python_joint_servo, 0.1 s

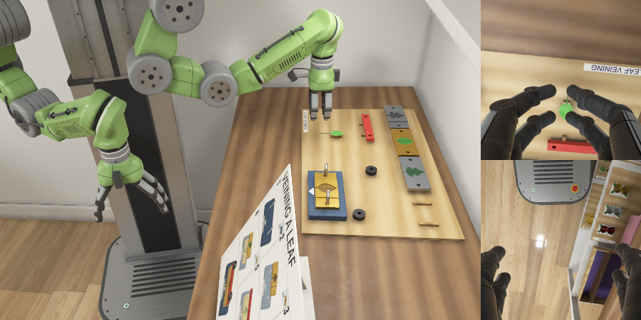R joints -45 -40 86 68 117 151 72, 315 38 92, 0 0 -100, 0 100 0, 126, tips 18 -74 147, 18 74 147, -18 74 147, -18 -74 147. L joints 98 -32 84 62 67 -155 -42, 30 553 100, 1 0 -100, -99 17 -1, 11, tips 18 14 147, 18 -14 146, -18 -14 146, -18 14 147. Torso joints 645. Base. Camera 1057 242 755, -79 6 -61, 12 99 -7
right.servo_j([-0.784, -0.696, 1.507, 1.179, 2.043, 2.643, 1.256])
right.gripper.move(0.126)
right.move_thumb(0.018, -0.074, 0.147)
right.move_index(0.018, 0.074, 0.147)
right.move_middle(-0.018, 0.074, 0.147)
right.move_ring(-0.018, -0.074, 0.147)
left.servo_j([1.718, -0.550, 1.474, 1.086, 1.164, -2.707, -0.726])
left.gripper.move(0.011)
left.move_thumb(0.018, 0.014, 0.147)
left.move_index(0.018, -0.014, 0.146)
left.move_middle(-0.018, -0.014, 0.146)
left.move_ring(-0.018, 0.014, 0.147)
torso.move(0.645)
base.move(0.000, 0.000, 0.000)

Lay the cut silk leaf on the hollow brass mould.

right.servo_j([-0.784, -0.694, 1.504, 1.179, 2.044, 2.640, 1.258])
left.servo_j([1.753, -0.528, 1.463, 1.071, 1.135, -2.684, -0.852])
left.move_ring(-0.018, 0.014, 0.146)
